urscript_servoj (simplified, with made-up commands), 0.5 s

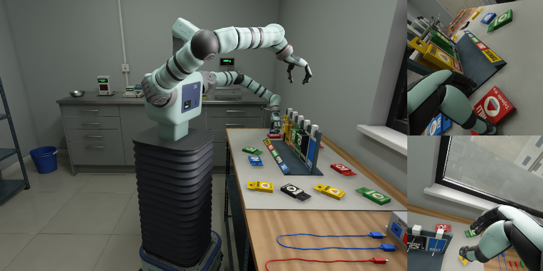R joints 123 45 -89 80 -103 70 -127, 566 12 431, 2 34 -94, 100 0 2, 34, tips 12 16 104, 18 63 105, 3 63 105. L joints 51 89 -80 70 -44 64 65, 421 516 59, 0 0 -100, -51 86 0, 71, tips 12 2 104, 18 -81 105, 3 -81 105. Torso joints 300. Base. Camera 650 -1030 538, -41 85 -33, 90 43 0
right: servoj([2.1456, 0.7834, -1.5567, 1.4004, -1.8054, 1.2150, -2.2088])
right: rq_move(146)
right: set_thumb([0.012, 0.016, 0.104])
right: set_index([0.018, 0.063, 0.105])
right: set_middle([0.003, 0.063, 0.105])
left: servoj([0.8867, 1.5560, -1.4025, 1.2255, -0.7679, 1.1139, 1.1382])
left: rq_move(31)
left: set_thumb([0.012, 0.002, 0.104])
left: set_index([0.018, -0.081, 0.105])
left: set_middle([0.003, -0.081, 0.105])
set_torso([0.300])
set_base([0.000, 0.000, 0.0000])

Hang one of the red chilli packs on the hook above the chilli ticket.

right: set_index([0.018, 0.062, 0.105])
left: servoj([0.8687, 1.5318, -1.4006, 1.2029, -0.7573, 1.1035, 1.1220])
set_base([0.000, 0.000, 0.0005])
